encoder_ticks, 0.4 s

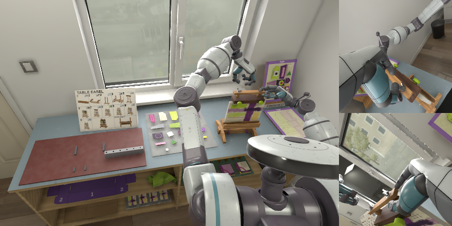R joints 71 46 -21 90 115 -43 35, 849 -248 361, 2 100 -4, 100 -2 3, 23, tips 21 28 153, 22 88 155, 9 55 92. L joints 130 10 -72 51 118 -94 -61, 829 -86 434, 0 0 -100, 33 94 0, 12, tips 24 -35 133, 26 -82 136, 9 -54 93. Torso joints 383. Base. Camera -215 347 1112, 75 0 -67, 2 -100 2
2856,2576,1814,3072,3356,1554,2443,23,21,28,153,22,88,155,9,55,92,3522,2165,1228,2632,3395,979,1360,12,24,-35,133,26,-82,136,9,-54,93,383,0,0,2048

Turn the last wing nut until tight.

2849,2585,1845,3044,3384,1515,2414,23,21,29,153,22,89,155,9,54,92,3522,2165,1228,2632,3395,979,1360,12,24,-36,133,26,-82,136,9,-54,93,383,0,0,2048
